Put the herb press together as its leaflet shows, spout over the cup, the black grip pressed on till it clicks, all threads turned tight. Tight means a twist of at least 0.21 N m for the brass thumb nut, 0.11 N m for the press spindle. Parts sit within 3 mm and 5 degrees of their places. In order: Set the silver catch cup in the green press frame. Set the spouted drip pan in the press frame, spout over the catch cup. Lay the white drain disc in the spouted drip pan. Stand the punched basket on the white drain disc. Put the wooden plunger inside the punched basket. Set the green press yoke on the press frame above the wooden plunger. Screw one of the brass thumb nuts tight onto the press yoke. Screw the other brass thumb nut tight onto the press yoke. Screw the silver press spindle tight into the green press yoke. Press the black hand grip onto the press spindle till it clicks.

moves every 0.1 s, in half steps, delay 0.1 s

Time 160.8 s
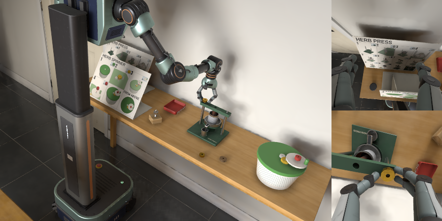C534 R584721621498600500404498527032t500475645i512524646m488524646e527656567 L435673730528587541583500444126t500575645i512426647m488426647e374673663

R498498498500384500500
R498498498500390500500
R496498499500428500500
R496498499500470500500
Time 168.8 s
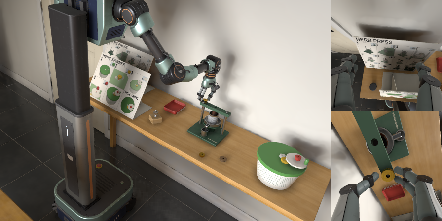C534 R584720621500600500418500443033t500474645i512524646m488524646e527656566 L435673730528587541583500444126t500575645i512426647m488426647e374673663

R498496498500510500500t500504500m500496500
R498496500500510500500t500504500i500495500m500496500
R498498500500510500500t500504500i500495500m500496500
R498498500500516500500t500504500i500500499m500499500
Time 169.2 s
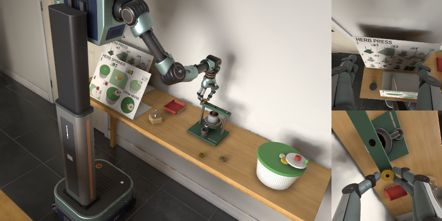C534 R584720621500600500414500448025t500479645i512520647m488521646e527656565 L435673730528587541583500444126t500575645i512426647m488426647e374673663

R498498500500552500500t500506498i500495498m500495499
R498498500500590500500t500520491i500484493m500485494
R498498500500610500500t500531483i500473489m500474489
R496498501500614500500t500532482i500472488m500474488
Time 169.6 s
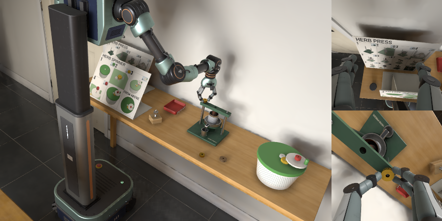C534 R584720621500600500400500492020t500481645i512519646m488519646e527656565 L435673730528587541583500444126t500575645i512426647m488426647e374673663

R496496501500616500500t500526486i500477490m500479491
R496496501500614500500t500530484i500475489m500477490
R496496503500614500500t500533481i500473487m500475488
R496496503500614500500
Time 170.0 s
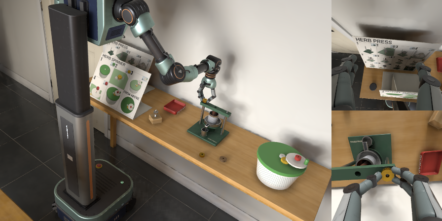C534 R584720620500600500427500569019t500482644i512518646m488517646e527656565 L435673730528587541583500444126t500575645i512426647m488426647e374673663

R496496503500618500500
R496496503500618498500
R499496504500620498500
R499496504502620500500
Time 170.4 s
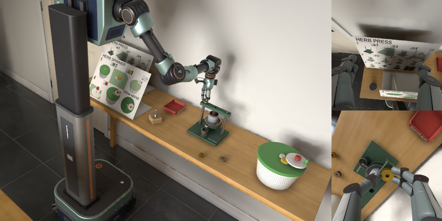C534 R583721620500600499504501600019t500482644i512518646m488517646e526657566 L435673730528587541583500444126t500575645i512426647m488426647e374673663

R499496504502622500500
R501496504500620500500
R501496504500620500500
R501496504500616498500
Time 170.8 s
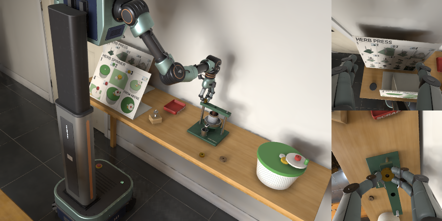C534 R583721620499600499580501560019t500481644i512517646m488517645e527657566 L434673730528587541583500444126t500575645i512426647m488426647e374673663

R503496504500614498500
R503496504502618498500
R503496504502616500500
R502496502502614500500
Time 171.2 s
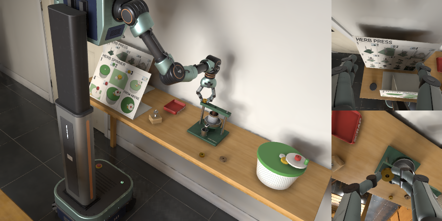C534 R583721620499600500598500481019t500482644i512517646m488517645e526657566 L434673730528587541583500444126t500575645i512426647m488426647e374673663

R502496502500616500500
R502496502500614498500
R502496502500616498500
R502496500500616500500
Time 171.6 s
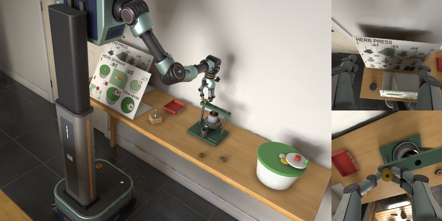C534 R583721621499600500552500415019t500482644i512518646m488517646e526657566 L434673730528587541583500444126t500575645i512426647m488426647e374673663

R502496500500614500500
R502496500500616500500
R502496500500610498500
R502496498500568498500
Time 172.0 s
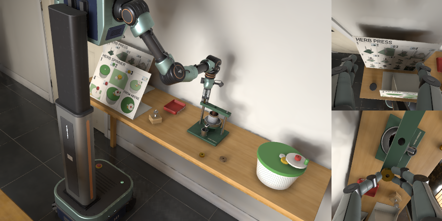C534 R583721621499600500472500404019t500482644i512518646m488517646e526657566 L435673730528587541583500444126t500575645i512426647m488426647e374673663

R500496498500528500500
hold
Rt500531483i500475490m500476490
Rt500522490i500483494m500484494
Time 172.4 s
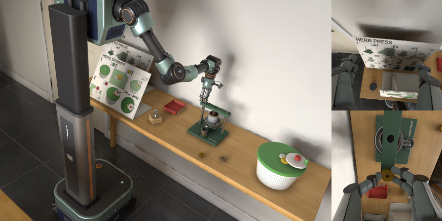C534 R583721621499600500452500412019t500482644i512518646m488518646e527656566 L435673730528587541583500444126t500575645i512426647m488426647e374673663

R500496498500496498500t500508497i500494498m500494498
R500496498500492498500t500499500i500500499m500501500
R500496498502490500500t500498500i500502500m500501500
R500498498502482500500t500497500i500502500m500502500
R500498498500446500500i500502500m500502500
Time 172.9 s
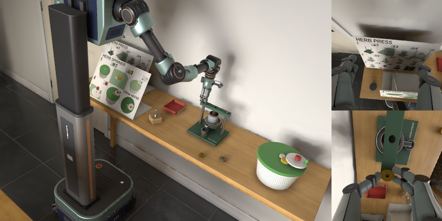C534 R583721621500600500455500411022t500480645i512520646m488519646e527656565 L434673730528587541583500444126t500575645i512426647m488426647e374673663

R498498498500408500500t500498500
R496498501500390500500m500501499
R496498501500386500500
R498498500500384500500i500501500m500501500
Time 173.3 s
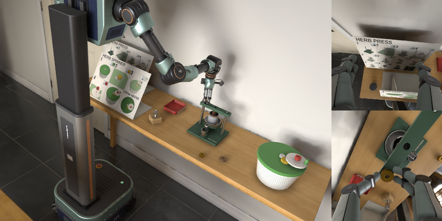C534 R584720621499600501500501400027t500477645i512522646m488522646e527656565 L435673730528587541583500444126t500575645i512426647m488426647e374673663

R498498498500386498500
R498498498500386498500t500499500i500502500m500502501
R498498498500384500500i500501500m500501500
R498496498500384500500t500499500
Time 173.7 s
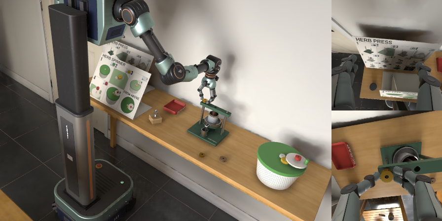C534 R584721621500600500581500442029t500477645i512523646m488523646e526657566 L435673730528587541583500444126t500575645i512426647m488426647e374673663

R498496498500384500500
R498498498500384500500
R498498498500386500500
R498498500500384500500
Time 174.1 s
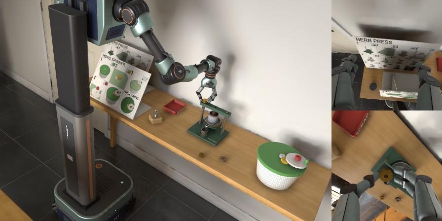C534 R584720621500600499598500522031t500475645i512523646m488523646e527657566 L435673730528587541583500444126t500575645i512426647m488426647e374673663

R498498500500382500500
R498498500500386500500
R498498498500384500500
R498498498500384500500t500501500
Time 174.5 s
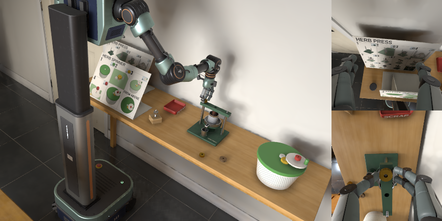C534 R584721621500600499549501587031t500475645i512523646m488523646e526657566 L434673730528587541583500444126t500575645i512426647m488426647e374673663

R498496498500384500500
R498496498500384500500
R498498498500386500500
R498498500500386500500
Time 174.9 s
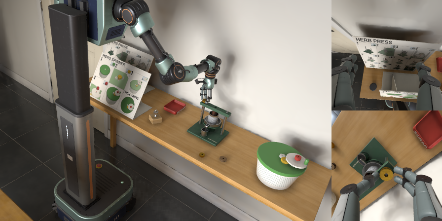C534 R584720621500600499467501594031t500476645i512523646m488523646e526657566 L435673730528587541583500444126t500575645i512426647m488426647e374673663

R498498500500384500500t500499500i500501500
R498498500500386500500m500501500
R498498498502384500500
R498496498502384500500
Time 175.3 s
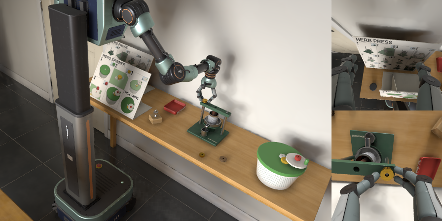C534 R584721621500600500408500539031t500475645i512524646m488523646e526657566 L435673730528587541583500444126t500575645i512426647m488426647e374673663

R498496498500384498500
R498498498500386498500
R498498498500418500500
R498498498500462500500
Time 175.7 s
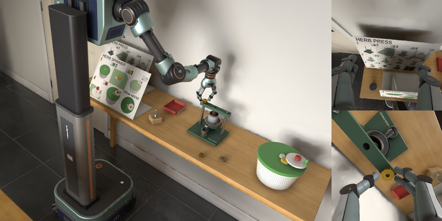C534 R584720621500600500409500458032t500475645i512524646m488524646e526656565 L435673730528587541583500444126t500575645i512426647m488426647e374673663

hold
hold
R498498500500504500500t500504500i500496500m500496500
R498498500500508500500
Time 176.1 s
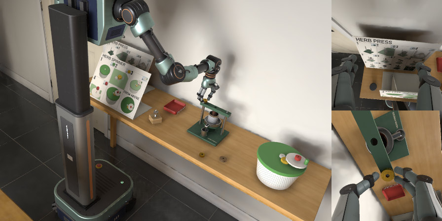C534 R584721621500600500418500443032t500475645i512524646m488524646e527656565 L435673730528587541583500444126t500575645i512426647m488426647e374673663

R498498498500510500500i500496500
R498496498500510500500t500504500i500496500m500496500
R498496500500510498500t500504500i500496500
R498498500500516498500t500501500i500501500m500496500
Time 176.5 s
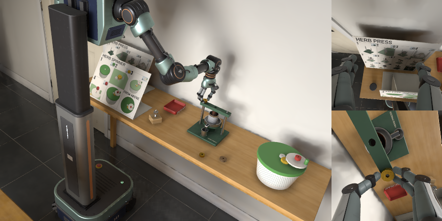C534 R583721621500600500415500448025t500478645i512521646m488521646e527656565 L435673730528587541583500444126t500575645i512426647m488426647e374673663

R498498500500552500500t500505498i500495498m500495499
R498498500500590500500t500519492i500484494m500485495
R498498500500610500500t500530484i500475490m500476490
R498498500500614500500i500476490
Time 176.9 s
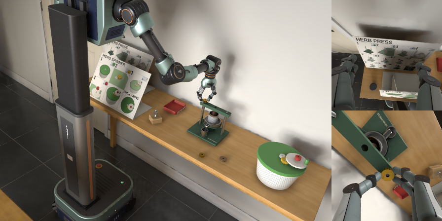C534 R584721621500600500402500482021t500481645i512520646m488519646e526657566 L434673730528587541583500444126t500575645i512426647m488426647e374673663

R498496500500616500500t500528485
R496496501500622500500t500526487i500478491m500481492
R496496501502620500500t500529485i500475490m500478491
R496496503502620500500t500532482i500473488m500476489
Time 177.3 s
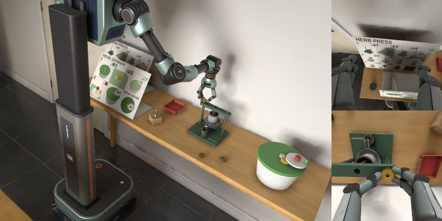C534 R584721620500600499422500562019t500482644i512519646m488517646e526657566 L435673730528587541583500444126t500575645i512426647m488426647e374673663

R496496503500618500500t500533481i500472487m500475488
R497496505500614500500
R497496505500616500500
R497496505500616500500
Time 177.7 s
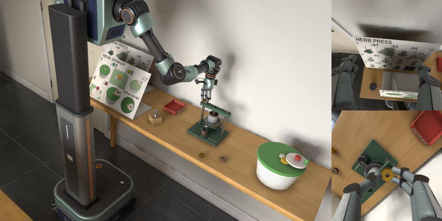C534 R584721620500600499486501599019t500482644i512518646m488517646e527657566 L435673730528587541583500444126t500575645i512426647m488426647e374673663

R499496504500614500500
R499496506502614498500
R499496506502616498500
R501496506502614500500
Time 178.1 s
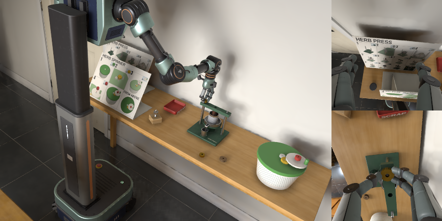C534 R583721620499600499572501569019t500481644i512518646m488516645e526657566 L434673730528587541583500444126t500575645i512426647m488426647e374673663

R501496506500616500500
R503496505500612500500
R503496505500614498500
R503496505502614498500
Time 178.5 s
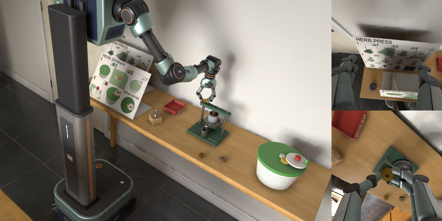C534 R583721620499600500600501493019t500482644i512518646m488516645e526657566 L434673730528587541583500444126t500575645i512426647m488426647e374673663

R505496503502614498500
R505496503502614500500
R505496503500616500500
R504496501500618500500
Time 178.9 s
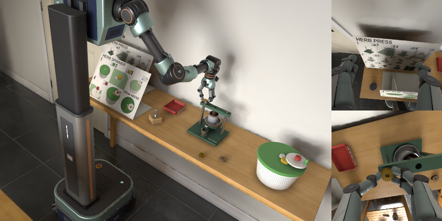C534 R583721621499600500563501422018t500482644i512518646m488517646e526657565 L434673730528587541583500444126t500575645i512426647m488426647e374673663

R504496501500616498500
R504496499500614498500
R504496499500612498500
R502496500500576500500
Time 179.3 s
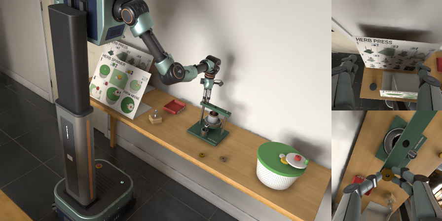C534 R583721621500600500495500400018t500482644i512518646m488517646e526657566 L434673730528587541583500444126t500575645i512426647m488426647e374673663

hold
hold
R502496498502500498500
hold
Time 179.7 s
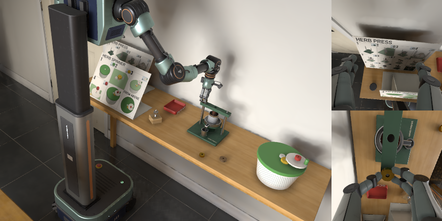C534 R583721621499600500453500412018t500482644i512518646m488517646e526657566 L434673730528587541583500444126t500575645i512426647m488426647e374673663

hold
R502496498500496500500t500527486i500477491m500480491
R502496498500492500500t500511496i500491497m500492497
R502496498500488498500t500499500i500501500m500501500
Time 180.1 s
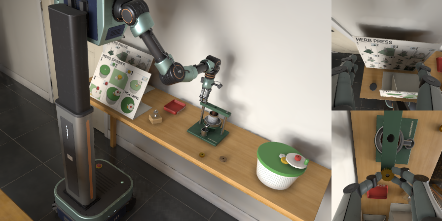C534 R583721621500600500453500412019t500482644i512518646m488517646e526657565 L434673730528587541583500444126t500575645i512426647m488426647e374673663

R502496498500482498500t500498500i500502500m500501500
R502498498500446500500t500497500i500502500m500502500
R500498498500408500500t500497500i500502500m500502500
R500498498500388500500
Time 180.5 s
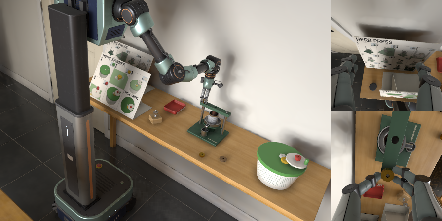C534 R583721621500600500471500404024t500479645i512521646m488520646e526657566 L434673730528587541583500444126t500575645i512426647m488426647e374673663

R498498498500384500500
R498498500500384500500
R498496500502384500500
R498496498502384500500i500501500m500501500
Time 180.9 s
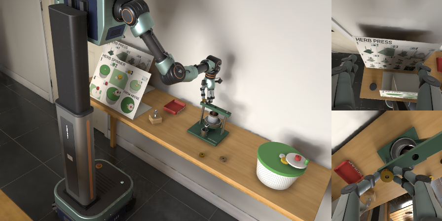C534 R584721621500600500541500409028t500477645i512522646m488521646e527657566 L435673730528587541583500444126t500575645i512426647m488426647e374673663

R498498498500384498500
R498498498500384498500
R498498498500382500500m500501500
R498498498500384500500
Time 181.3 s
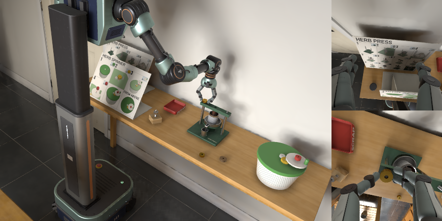C534 R584721621500600500595500470029t500476645i512523646m488522646e526657566 L435673730528587541583500444126t500575645i512426647m488426647e374673663

R498498498500384500500
R498498498500384500500
R500498498500384500500
R500498500500386500500
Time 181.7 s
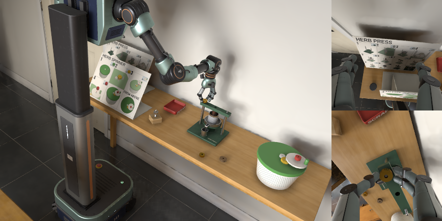C534 R583721621499600500580501560030t500476645i512523646m488523646e526657566 L434673730528587541583500444126t500575645i512426647m488426647e374673663

R498498500500382500500
R498496500502384500500t500502500
R498496500502386500500
R498498500500384498500
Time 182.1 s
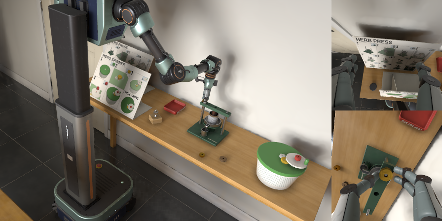C534 R584721621499600500509500600030t500476645i512523646m488523646e527657566 L435673730528587541583500444126t500575645i512426647m488426647e374673663

R496498499500382498500
R496498499500382500500t500501499
R498498500500384500500t500501499
R498498500500386500500
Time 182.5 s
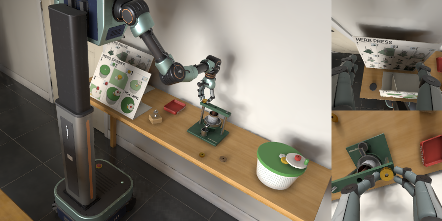C534 R583721621500600500439500579029t500477645i512523646m488523646e526657566 L435673730528587541583500444126t500575645i512426647m488426647e374673663

R498498498500384500500
R498496498500384500500t500499501
R498496498500384498500
R498498498500386498500t500498501m500501500
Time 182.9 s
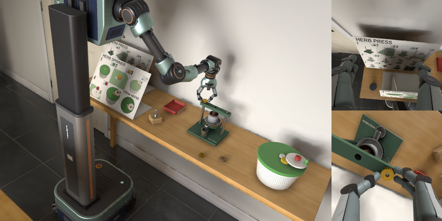C534 R584721621500600500400500508028t500477644i512523646m488523646e526657566 L435673730528587541583500444126t500575645i512426647m488426647e374673663

R498498498500418500500i500501500
R498498500500462500500
Rt500499500m500501500
Rt500499500
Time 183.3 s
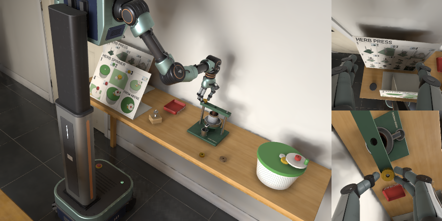C534 R584721621500600500417500444031t500476645i512524647m488523646e526657566 L435673730528587541583500444126t500575645i512426647m488426647e374673663

Rt500501500i500498500m500499500
R498498498500504500500t500504500i500495500m500496500
R498498498500508500500
R498496498500510500500t500504500i500495500m500496500
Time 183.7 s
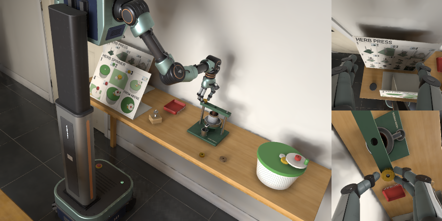C534 R584721621500600500417500444028t500477645i512522647m488522646e526657566 L435673730528587541583500444126t500575645i512426647m488426647e374673663

R498496498500510500500t500504500i500500499m500496500
R498498498502508500500t500504500i500501500m500500501
R498498500502510500500t500509497i500492498m500493498
R498498498500538500500t500520491i500481494m500483494
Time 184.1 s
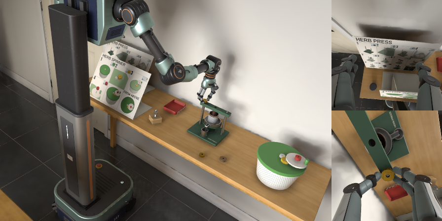C534 R584721621500600500414500450024t500480646i512521647m488521647e526657565 L435673730528587541583500444126t500575645i512426647m488426647e374673663

R496498499500576500500t500525487i500477491m500478491
R496496499500598500500t500524488m500480492
R498496498500604500500t500525488i500478492
R496496501500604500500t500527486i500476490m500479491
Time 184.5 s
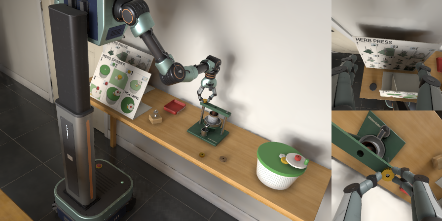C534 R584721621500600500400500502020t500482645i512519646m488518646e526657565 L435673730528587541583500444126t500575645i512426647m488426647e374673663

R496496501500606500500t500525488i500478492m500481492
R496496501500604500500t500526487i500478491
R496496503502608500500t500529484i500475489m500478490
R496496503502608500500t500532482i500472488m500475489
